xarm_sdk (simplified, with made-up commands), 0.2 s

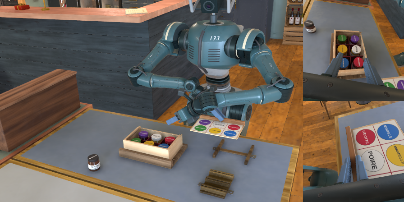R 238 171 126, -15 69 -71, 98 21 0, 12. L 495 85 201, -3 -80 -60, -100 4 0, 50. Base. Camera 1511 840 840, -70 -60 -40, -63 77 -5
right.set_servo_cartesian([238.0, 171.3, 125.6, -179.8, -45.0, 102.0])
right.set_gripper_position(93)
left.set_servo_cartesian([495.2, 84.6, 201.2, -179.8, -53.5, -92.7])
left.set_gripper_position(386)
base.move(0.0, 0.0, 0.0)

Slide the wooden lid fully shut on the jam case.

right.set_servo_cartesian([246.7, 111.7, 127.4, -179.7, -45.0, 102.2])
right.set_gripper_position(0)
left.set_servo_cartesian([495.2, 84.7, 201.1, -179.8, -53.4, -92.8])
base.move(-0.1, 0.0, 0.0)
